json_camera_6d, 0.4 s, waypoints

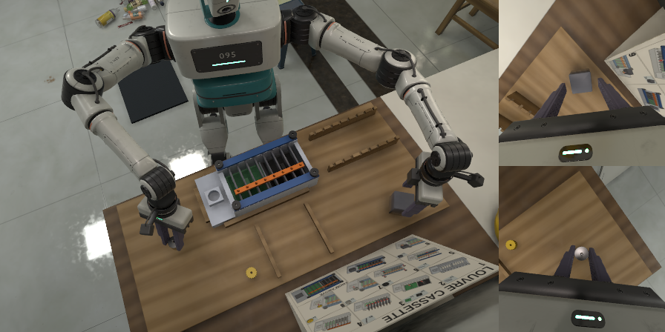R -215 215 922, -4 68 73, -93 -30 23, 34. L 456 95 944, 7 44 89, -22 88 -42, 80. Base. Camera 1006, -7 -44 -89
{"right": {"position": [-0.215, 0.215, 0.922], "rotation": [-0.376, 0.666, -0.644, -0.926, -0.301, 0.229], "gripper": 0.034}, "left": {"position": [0.456, 0.095, 0.944], "rotation": [0.974, 0.163, -0.159, -0.216, 0.882, -0.418], "gripper": 0.080}, "base": [0.000, 0.000, 0.000]}

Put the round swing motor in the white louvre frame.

{"right": {"position": [-0.133, 0.091, 0.967], "rotation": [-0.376, 0.673, -0.637, -0.926, -0.303, 0.227], "gripper": 0.029}, "left": {"position": [0.456, 0.094, 0.944], "rotation": [0.974, 0.163, -0.159, -0.216, 0.882, -0.419], "gripper": 0.080}, "base": [0.000, 0.000, 0.000]}
